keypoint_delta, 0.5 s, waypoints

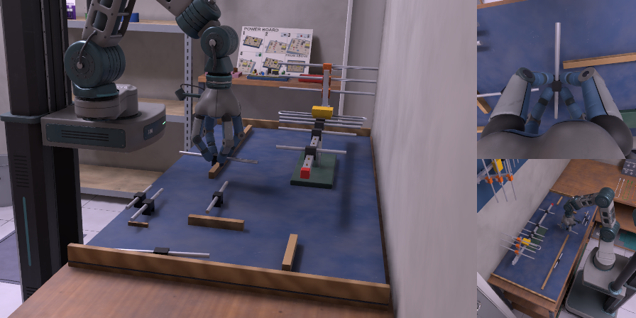R -38 363 1217, 0 100 0, 90 0 44, 24, tips 0 -21 157, 21 0 157, 0 22 157, -22 0 157. Base. Camera 445, 1 29 96, 100 -3 0

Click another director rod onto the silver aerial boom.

R655402557515500505486499495t500508497i488500495m500488495r511500495 B500500500
